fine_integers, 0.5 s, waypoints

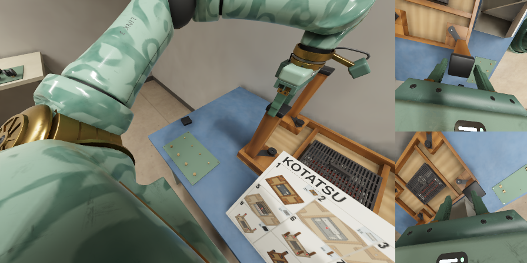R 551 -392 356, 20 -4 -98, -49 -87 -6, 45. L 549 122 302, -1 0 -100, -100 4 1, 62. Base. Head 48 50. Camera 172 57 547, 43 48 -77, 74 -67 0
55096,-39160,35649,-30109,7979,-3288,4535,54887,12160,30165,21710,-22626,-106,6205,0,0,0,8362,8710

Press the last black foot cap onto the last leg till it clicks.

55108,-39159,35627,-30108,7978,-3285,4535,54768,13020,33580,22180,-22347,-57,6205,2,-8,1,8358,8710
